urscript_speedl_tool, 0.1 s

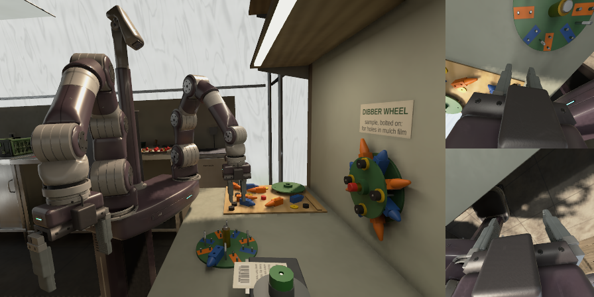R -277 256 370, 0 100 -1, -43 0 -91, 94. L 39 291 751, 0 100 -1, -99 0 -11, 34. Base. Camera 403, -1 15 99, 100 4 0

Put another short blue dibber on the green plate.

speedl(in_tool([0.000, 0.000, 0.000, 0.00, 0.00, 0.00]), a=5) # right
rq_move(0) # right
speedl(in_tool([-0.224, -0.164, 0.025, -0.01, 0.01, -1.36]), a=5) # left
rq_move(163) # left
set_base([0.000, 0.000, 0.00])
